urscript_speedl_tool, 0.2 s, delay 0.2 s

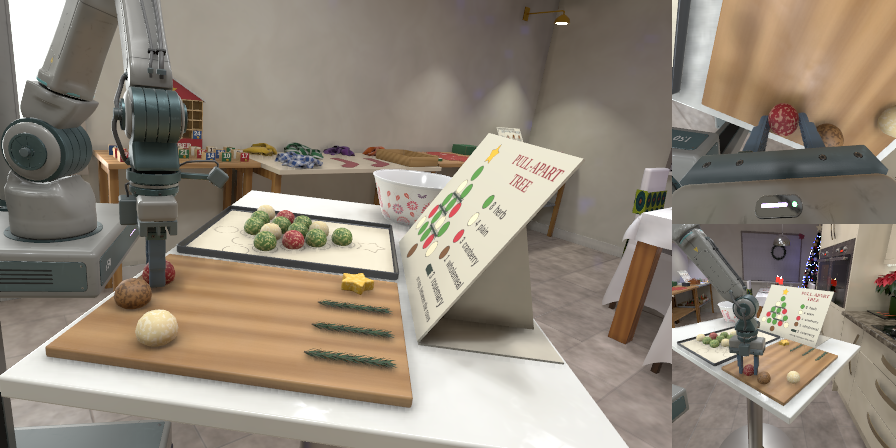R -240 272 592, 0 100 0, 45 0 -89, 42. Base. Camera 303, 3 28 96, 99 -10 0

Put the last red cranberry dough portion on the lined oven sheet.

speedl(in_tool([0.033, -0.033, -0.106, 0.00, 0.00, 0.00]), a=5)
rq_move(162)
set_base([0.000, 0.000, 0.00])
